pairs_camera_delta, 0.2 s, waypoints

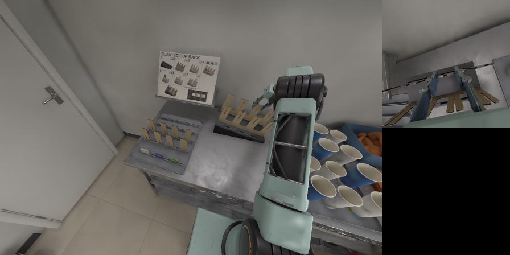R 442 -137 836, -8 32 94, 94 34 -4, 47. Base. Head 17 47. Camera 1570, 0 -68 -73

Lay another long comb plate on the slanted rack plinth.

position x=-1 y=+0 z=+0 rotation rx=+0.3 ry=-0.2 rz=+0.2 grip=-9 | base forward=+0 left=+0 turn_left=+0.0
